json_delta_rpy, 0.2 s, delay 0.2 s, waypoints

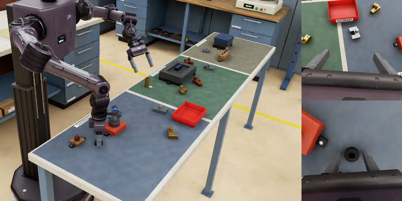R 462 -252 23, 0 0 -100, 50 -87 0, 54. L 478 233 200, 57 -24 -79, -40 -92 0, 110. Base. Camera 1049 -1357 964, -27 83 -50, 93 35 8

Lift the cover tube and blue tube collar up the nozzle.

{"right": {"position": {"x": -0.9, "y": 6.1, "z": 76.2}}, "left": {"position": {"x": -0.4, "y": 0.4, "z": -0.2}, "rotation": {"roll": -0.2, "pitch": 0.4, "yaw": 0.0}}, "base": {"forward": -0.4, "left": 0.6, "turn_left": 0.0}}
